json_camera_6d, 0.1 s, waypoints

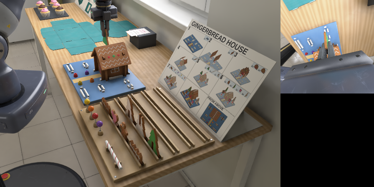R -163 -280 1258, -1 83 56, 89 -24 38, 7. Base. Camera 620, 1 -83 -57
{"arm": {"position": [-0.163, -0.280, 1.258], "rotation": [-0.447, -0.507, 0.737, 0.895, -0.242, 0.375], "gripper": 0.007}, "base": [0.000, 0.000, 0.000]}

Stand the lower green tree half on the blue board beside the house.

{"arm": {"position": [-0.163, -0.255, 1.275], "rotation": [-0.449, -0.502, 0.740, 0.894, -0.244, 0.376], "gripper": 0.006}, "base": [0.000, 0.000, 0.000]}
